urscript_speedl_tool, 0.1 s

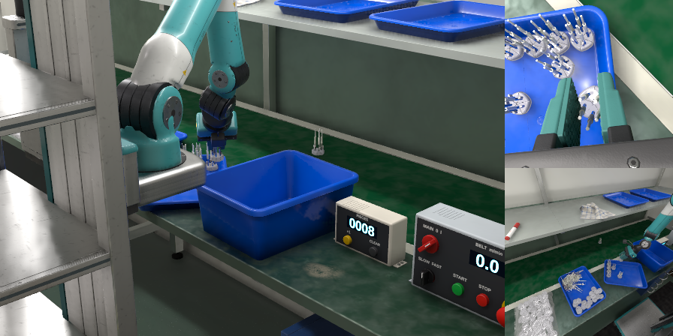R -102 616 1783, -8 74 67, 99 0 11, 19. Camera 726, -1 36 93, 100 2 0

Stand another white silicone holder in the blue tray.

speedl(in_tool([-0.087, -0.115, 0.088, 0.12, -0.14, -0.18]), a=5)
rq_move(206)
